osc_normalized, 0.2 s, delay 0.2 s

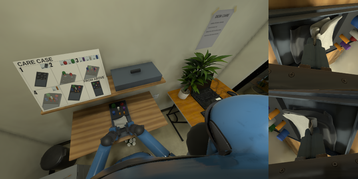R 400 -50 56, 54 30 -78, -83 2 -56, 4. L 401 27 55, 53 -33 -78, 83 -2 56, 4. Base. Camera 103 -24 905, 61 -20 -77, -32 -95 0

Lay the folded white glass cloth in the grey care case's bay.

[0.001, 0.000, -0.003, 0.000, 0.000, 0.000, 0.89, 0.000, 0.000, 0.000, 0.000, 0.000, 0.000, 0.88, 0.000, 0.000, 0.000]
